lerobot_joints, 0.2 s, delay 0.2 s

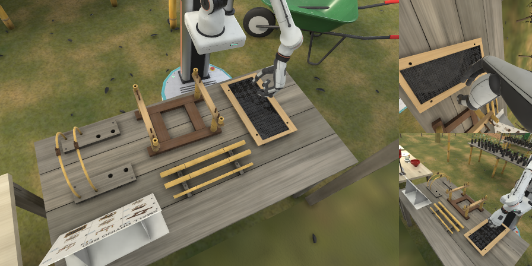R joints -22 19 111 -39 54 -16, 532 102 179, -28 -59 -76, 73 38 -56, 40, tips 21 36 177, 34 97 178, 9 97 178, -14 57 94, -30 56 84. Torso joints 504. Base. Camera 1233 -508 1189, -45 20 -87, 31 95 6
{"j1.pos": -22.1, "j2.pos": 19.4, "j3.pos": 110.6, "j4.pos": -39.2, "j5.pos": 53.6, "j6.pos": -16.3, "grip.pos": 29, "thumb_x.pos": 21.1, "thumb_y.pos": 35.8, "thumb_z.pos": 176.7, "index_x.pos": 33.6, "index_y.pos": 96.9, "index_z.pos": 178.2, "middle_x.pos": 9.4, "middle_y.pos": 97.1, "middle_z.pos": 178.1, "ring_x.pos": -13.9, "ring_y.pos": 56.9, "ring_z.pos": 94.1, "little_x.pos": -30.0, "little_y.pos": 55.6, "little_z.pos": 84.5, "t1.pos": 504.5, "forward.pos": 0.0, "left.pos": 0.0, "turn_left.pos": 0.0}

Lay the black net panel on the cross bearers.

{"j1.pos": -25.5, "j2.pos": 21.9, "j3.pos": 109.0, "j4.pos": -37.7, "j5.pos": 53.3, "j6.pos": -30.7, "grip.pos": 29, "thumb_x.pos": 21.2, "thumb_y.pos": 35.9, "thumb_z.pos": 176.7, "index_x.pos": 33.6, "index_y.pos": 96.7, "index_z.pos": 178.1, "middle_x.pos": 9.3, "middle_y.pos": 97.1, "middle_z.pos": 178.1, "ring_x.pos": -14.0, "ring_y.pos": 57.0, "ring_z.pos": 93.3, "little_x.pos": -29.6, "little_y.pos": 55.5, "little_z.pos": 84.5, "t1.pos": 504.5, "forward.pos": 0.0, "left.pos": 0.0, "turn_left.pos": 0.0}
